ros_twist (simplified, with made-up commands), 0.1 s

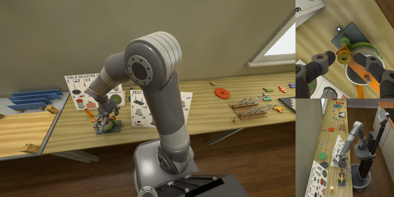R 416 285 177, 0 -1 -100, -59 81 0, 34, tips 0 -30 176, 30 124 157, 0 28 178, -30 124 157. Base. Head -16 52. Camera 13 136 826, 60 -17 -78, -28 -96 0

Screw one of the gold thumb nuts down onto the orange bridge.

twist: {linear: {x: 0.000, y: 0.000, z: 0.000}, angular: {x: 0.00, y: -0.02, z: 1.93}}
gripper: {position: 0.034}
thumb: {thumb_x: 0.000, thumb_y: 0.000, thumb_z: 0.000}
index: {index_x: 0.000, index_y: 0.000, index_z: 0.000}
middle: {middle_x: 0.000, middle_y: 0.000, middle_z: 0.000}
ring: {ring_x: 0.000, ring_y: 0.000, ring_z: 0.000}
cmd_vel: {linear: {x: 0.000, y: 0.000}, angular: {z: 0.00}}
head: {pan: 0.00, tilt: 0.00}
